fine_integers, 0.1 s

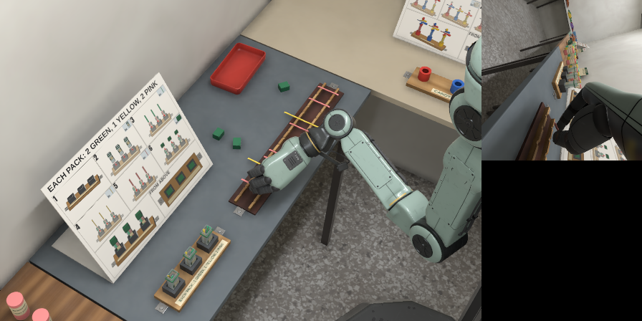R 532 -34 50, 65 3 -76, 15 97 16, 0, tips 19 47 148, 22 68 149, 8 53 82, -14 49 73. Base. Camera 132 928 1449, 26 -57 -78, -90 -43 1
53166,-3395,4979,2604,24207,1332,0,1897,4696,14823,2179,6770,14940,831,5274,8244,-1387,4945,7325,0,0,0

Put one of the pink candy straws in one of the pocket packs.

53201,-3035,5153,2784,24343,1425,0,1957,4869,14778,2172,6660,14901,823,5257,8307,-1385,4898,7383,-3,2,-6
